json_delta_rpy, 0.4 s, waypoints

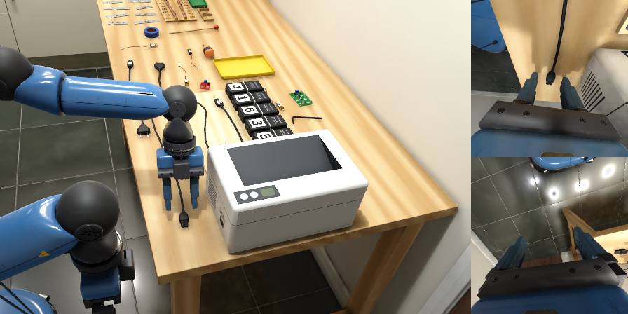R 465 -198 102, 0 0 -100, 0 100 0, 94. L 612 53 41, -1 -31 -95, 100 -5 0, 46. Camera 534 -569 739, 22 71 -66, 97 -22 8

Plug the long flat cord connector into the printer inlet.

{"right": {"position": {"x": 0.2, "y": 0.0, "z": -0.2}}, "left": {"position": {"x": 2.9, "y": -3.0, "z": -22.4}, "rotation": {"roll": 0.0, "pitch": 0.1, "yaw": 0.0}}}
